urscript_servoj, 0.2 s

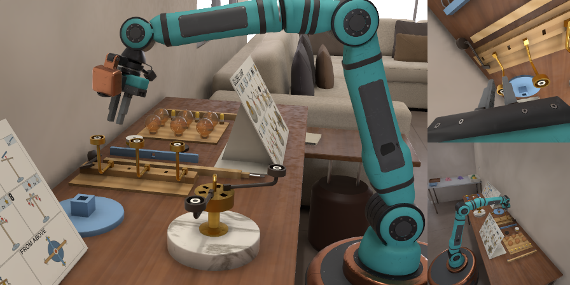R joints -28 14 85 14 65 -69, 743 418 167, 13 32 -94, -99 -2 -15, 17. Base. Camera -48 1437 537, 42 -85 -32, -89 -45 2
servoj([-0.4893, 0.2434, 1.4911, 0.2392, 1.1383, -1.1994])
rq_move(215)
set_base([0.000, 0.000, 0.0000])

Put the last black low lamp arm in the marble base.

servoj([-0.4269, 0.3362, 1.4139, 0.2590, 1.1791, -1.3880])
